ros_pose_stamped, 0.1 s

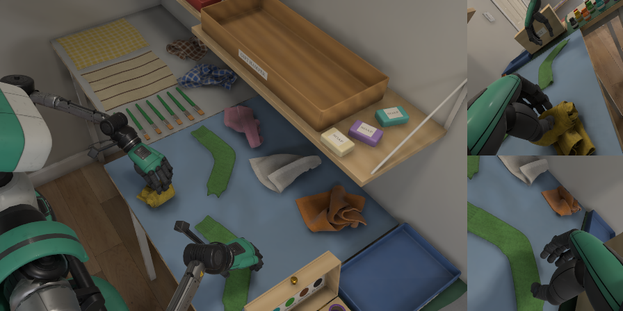R 463 -326 83, 0 0 -100, 99 11 0, 42, tips 15 18 124, 21 75 125, 4 76 125, -13 76 122, -27 78 109. L 429 21 53, 9 -33 -94, -25 91 -34, 9, tips 15 -37 123, 21 -60 125, 4 -61 125, -12 -58 121, -28 -60 109. Base. Camera 144 -751 1092, 39 54 -75, 82 -58 1
right_pose: {position: {x: 0.4627, y: -0.3257, z: 0.0833}, orientation: {x: 0.667, y: 0.745, z: -0.001, w: 0.002}}
right_gripper: {position: 0.0425}
right_thumb: {thumb_x: 0.0151, thumb_y: 0.0178, thumb_z: 0.1244}
right_index: {index_x: 0.0211, index_y: 0.0751, index_z: 0.1252}
right_middle: {middle_x: 0.0041, middle_y: 0.0756, middle_z: 0.1250}
right_ring: {ring_x: -0.0128, ring_y: 0.0758, ring_z: 0.1218}
right_little: {little_x: -0.0275, little_y: 0.0778, little_z: 0.1092}
left_pose: {position: {x: 0.4287, y: 0.0210, z: 0.0534}, orientation: {x: -0.134, y: 0.976, z: -0.171, w: 0.021}}
left_gripper: {position: 0.0092}
left_thumb: {thumb_x: 0.0152, thumb_y: -0.0367, thumb_z: 0.1230}
left_index: {index_x: 0.0210, index_y: -0.0602, index_z: 0.1246}
left_middle: {middle_x: 0.0038, middle_y: -0.0615, middle_z: 0.1249}
left_ring: {ring_x: -0.0124, ring_y: -0.0584, ring_z: 0.1213}
left_little: {little_x: -0.0278, little_y: -0.0604, little_z: 0.1092}
base: {forward: 0.0000, left: 0.0000, turn_left: 0.000}

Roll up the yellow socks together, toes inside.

right_gripper: {position: 0.0426}
right_thumb: {thumb_x: 0.0154, thumb_y: 0.0184, thumb_z: 0.1244}
right_index: {index_x: 0.0211, index_y: 0.0758, index_z: 0.1252}
right_middle: {middle_x: 0.0041, middle_y: 0.0755, middle_z: 0.1250}
right_ring: {ring_x: -0.0129, ring_y: 0.0756, ring_z: 0.1218}
right_little: {little_x: -0.0275, little_y: 0.0776, little_z: 0.1092}
left_pose: {position: {x: 0.4292, y: 0.0192, z: 0.0538}, orientation: {x: -0.133, y: 0.971, z: -0.195, w: 0.023}}
left_gripper: {position: 0.0206}
left_thumb: {thumb_x: 0.0152, thumb_y: -0.0290, thumb_z: 0.1245}
left_index: {index_x: 0.0207, index_y: -0.0649, index_z: 0.1256}
left_middle: {middle_x: 0.0038, middle_y: -0.0645, middle_z: 0.1254}
left_ring: {ring_x: -0.0124, ring_y: -0.0656, ring_z: 0.1213}
left_little: {little_x: -0.0278, little_y: -0.0676, little_z: 0.1092}
